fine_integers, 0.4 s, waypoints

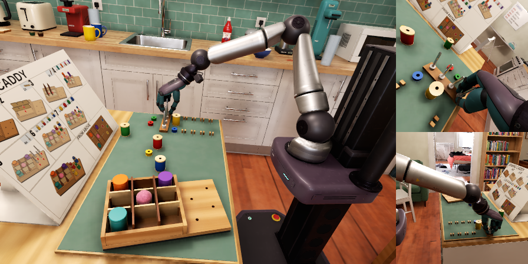R 548 -220 884, 3 0 -100, 99 14 3, 7, tips 16 36 124, 24 58 125, 6 57 126, -10 40 63, -21 39 57. Base. Camera 551 626 1310, -13 -84 -52, -99 10 10
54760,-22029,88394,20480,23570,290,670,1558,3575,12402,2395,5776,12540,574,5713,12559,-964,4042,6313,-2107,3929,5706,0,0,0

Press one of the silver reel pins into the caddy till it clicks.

54840,-22039,90902,20478,23566,297,0,1658,4730,12038,2295,5256,12370,574,5169,12303,-963,4043,5955,-2077,3980,5347,-19,-20,0
